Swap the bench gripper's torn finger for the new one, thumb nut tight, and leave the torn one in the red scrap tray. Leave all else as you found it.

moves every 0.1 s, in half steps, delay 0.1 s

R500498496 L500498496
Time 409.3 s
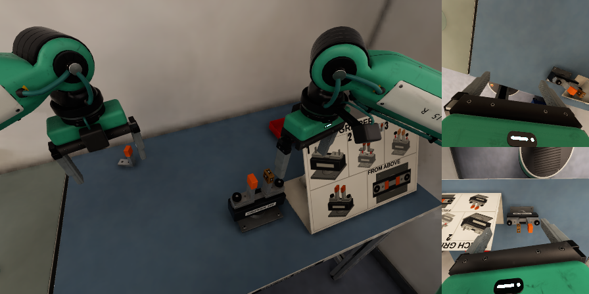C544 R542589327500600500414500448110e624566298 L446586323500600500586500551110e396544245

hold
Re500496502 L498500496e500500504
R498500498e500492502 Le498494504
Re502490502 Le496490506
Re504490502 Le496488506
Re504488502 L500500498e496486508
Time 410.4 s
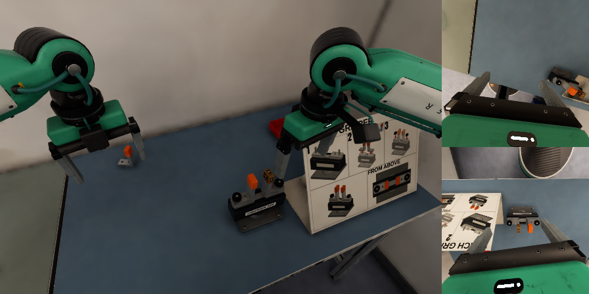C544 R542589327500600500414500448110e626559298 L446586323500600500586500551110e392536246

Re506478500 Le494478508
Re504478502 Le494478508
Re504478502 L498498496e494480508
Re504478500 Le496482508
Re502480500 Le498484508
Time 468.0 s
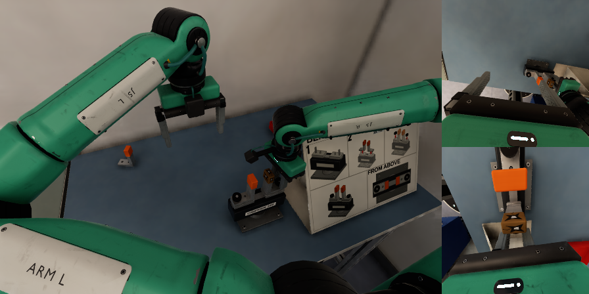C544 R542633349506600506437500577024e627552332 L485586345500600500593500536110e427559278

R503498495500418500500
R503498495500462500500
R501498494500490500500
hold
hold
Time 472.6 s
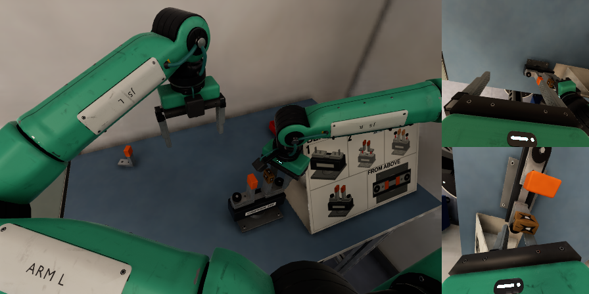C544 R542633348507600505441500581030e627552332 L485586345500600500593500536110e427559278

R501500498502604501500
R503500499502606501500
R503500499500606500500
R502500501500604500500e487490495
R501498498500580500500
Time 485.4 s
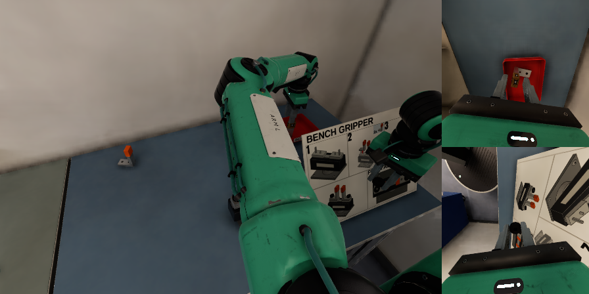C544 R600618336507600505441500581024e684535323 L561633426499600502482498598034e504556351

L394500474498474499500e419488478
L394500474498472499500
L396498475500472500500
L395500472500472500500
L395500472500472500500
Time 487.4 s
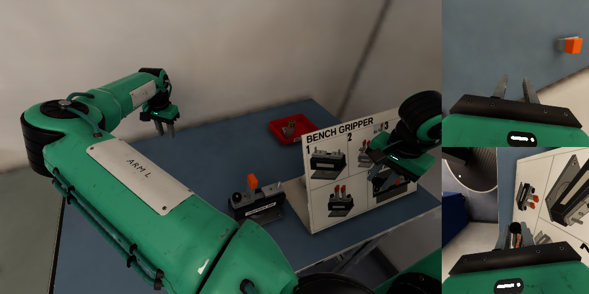C544 R599618336507600505441500581024e684535323 L444636401500600501406500534034e441557309

L397500473501474503500
L400500475500474500500e498506499
L415498478500476500500
L434496484502482501500
L464498488
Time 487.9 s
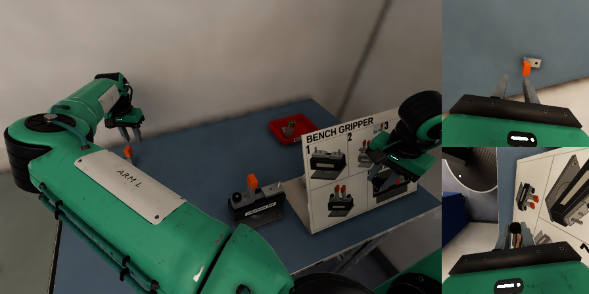C544 R599618336507600505441500581024e684535323 L417636396500600501401500510034e439559306

L489496494499496502500
hold
L504496497500500500500
hold
hold
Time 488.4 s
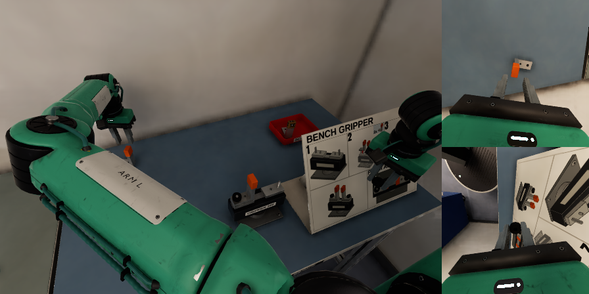C544 R599618337507600505441500581024e684535323 L414636395500600501400500507034e439559306

hold
hold
L504496497
L505496498
hold
hold
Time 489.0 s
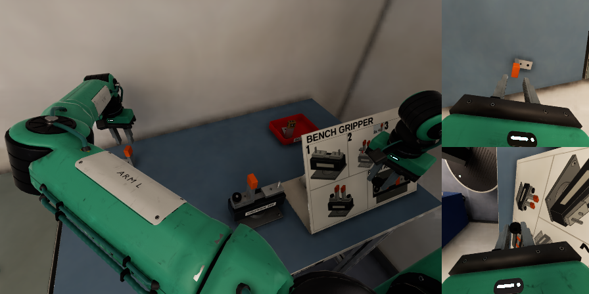C544 R599618336507600505441500581024e684535323 L414636395500600501400500507034e439559306

hold
L502516488
L502534479e493522492
L499546481
L500548491
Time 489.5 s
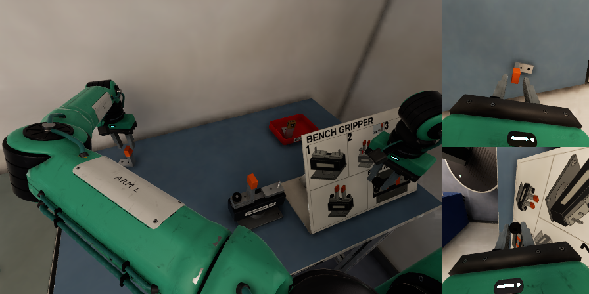C544 R599618336507600505441500581024e684535323 L414643392500600501400500507034e437563304

L503538499
L503528499
L502514496
hold
L502498496
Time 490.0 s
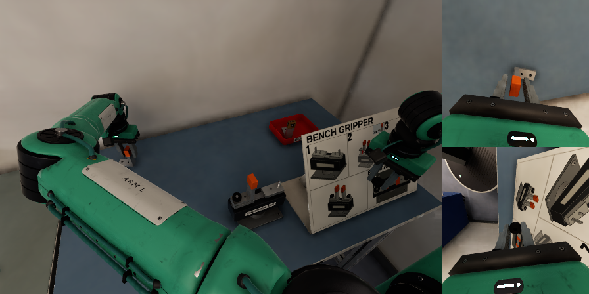C544 R599618336507600505441500581024e684535323 L414650392500600501400500507034e438565306

L502498496500500500466
hold
hold
hold
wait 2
L509464496502506501500
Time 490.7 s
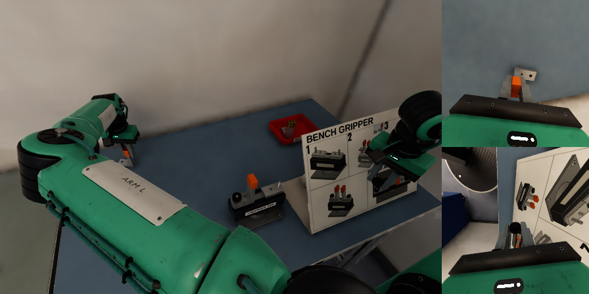C544 R599618336507600505441500581024e684535323 L414650392500600501400500507016e438565306

L522436493502514501500
L553436485500534500500
L583452476499554502500
L599464475499566502500
L603472475498570499500
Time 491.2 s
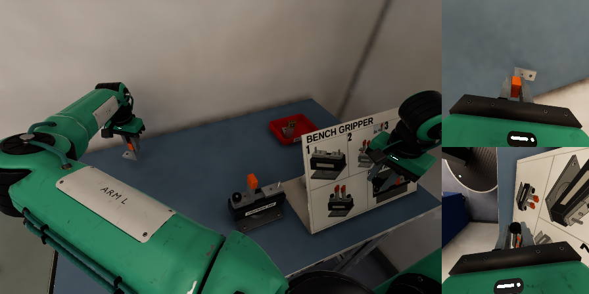C544 R599618336507600505441500581024e684535323 L427638389499600502407498537016e433561296

L604476473498572499500
L604476473500570500500e497488492
L604474473500570500500e500488500
L604474473498572499500
L604476473498572499500
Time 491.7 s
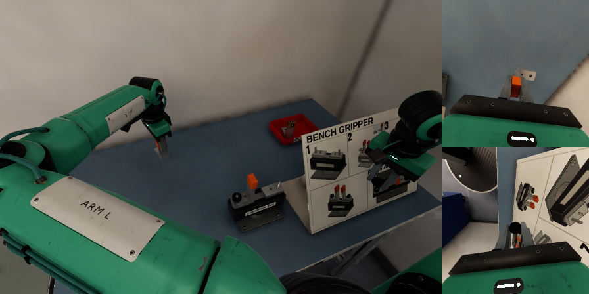C544 R599618336507600505441500581024e684535323 L455631382499600502451498587016e431559293

L606476474499570502500
L604476473499570502500
L604476473498570499500e515482528
L604476473498570499500
L603474475500570500500
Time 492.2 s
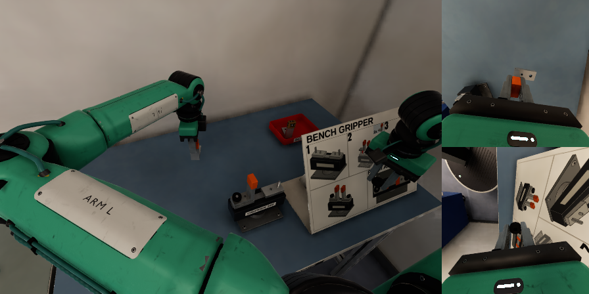C544 R599618336507600505441500581024e684535323 L483626376499600502516499599016e434556298

L604474473500570500500
L602476472498570499500
L601476471497568501500e534476552
L601478467499566502500e535474550
L595482453500558500500e532480542
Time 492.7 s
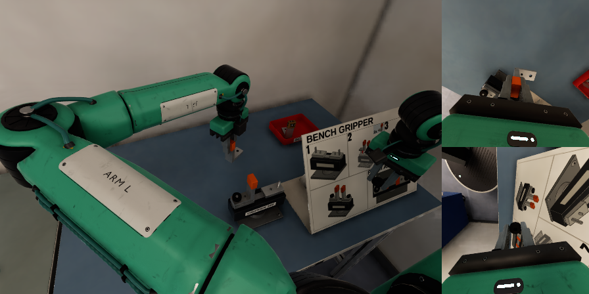C544 R599618337507600505441500581024e684535323 L510619368499600501573500568016e442551309

L585488436500550500500e526486532
L568492425500536500500e517490520
L552498421498522499500e511494513
L538502432498512499500e505496507
L525504448e503500506
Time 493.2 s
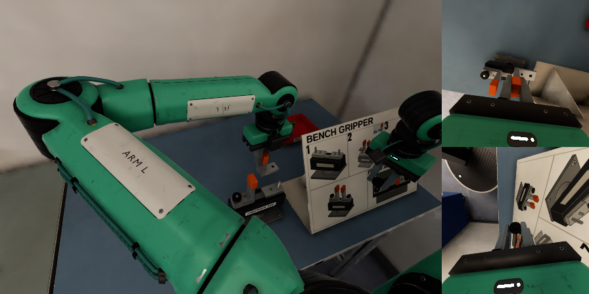C544 R599618336507600505441500581024e684535323 L530618351499600501593500537016e446548314

L513502471e501498503
L503498490500500500500
hold
hold
hold
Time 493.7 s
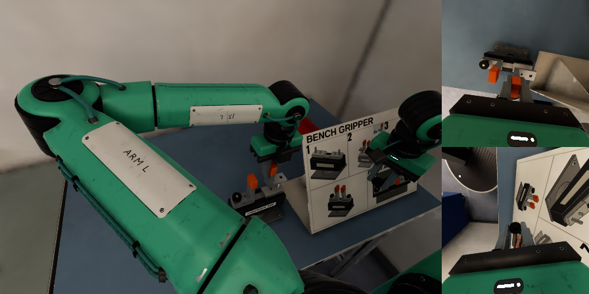C544 R599618336507600505441500581024e684535323 L532618346499600501593500536016e446548314

hold
hold
L501500498
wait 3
L502498496496500498500
L502502496493502496500
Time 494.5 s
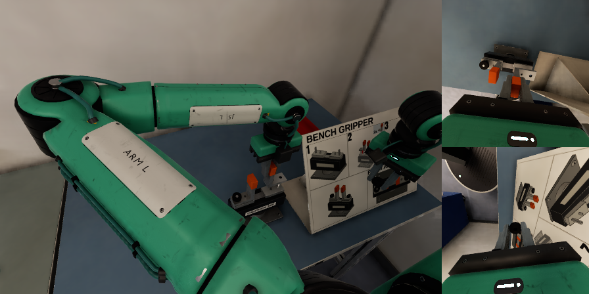C544 R599618336507600505441500581024e684535323 L531619346499600501593500536016e446548314

L501504498
L501506498
L502508496
L502510496
L504512497
